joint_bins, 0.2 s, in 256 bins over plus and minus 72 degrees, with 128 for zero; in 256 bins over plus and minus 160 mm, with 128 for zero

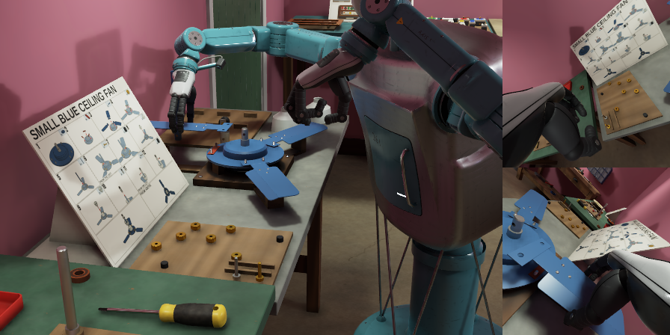R joints 122 81 -98 95 123 -63 -49, 552 -383 113, 4 8 -100, 55 83 9, 71, tips 16 3 124, 21 90 125, 4 90 125. L joints 128 64 -63 130 95 -95 53, 465 230 273, 0 0 -100, -97 25 0, 11, tips 18 -28 106, 17 -66 108, 6 -43 74. Torso joints 96. Base. Camera 928 1211 616, -31 -88 -36, -94 33 -2

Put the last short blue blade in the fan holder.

130 118 119 118 133 134 123 151 128 128 128 128 128 128 128 128 128 128 128 128 128 128 128 128 30 128 128 128 128 128 128 128 128 128 127 128 128 128
